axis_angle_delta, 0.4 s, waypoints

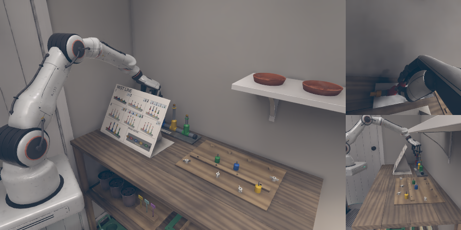R 722 379 150, 3 5 -100, 98 -22 2, 11, tips 21 49 176, 34 80 177, 8 83 176, -15 61 80, -31 60 72. Base. Camera 109 -727 639, 53 74 -41, 82 -57 2

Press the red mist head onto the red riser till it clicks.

position: -0.1 -0.2 -0.7; rotation: -0.61 0.78 -0.16 0.9; gripper: 0.0; thumb: 0.3 2.5 -0.8; index: -0.3 -1.0 -0.3; middle: 0.0 -1.0 -0.3; ring: 0.0 0.0 0.0; little: 0.1 -0.1 0.1
base: 0.0 0.0 0.0
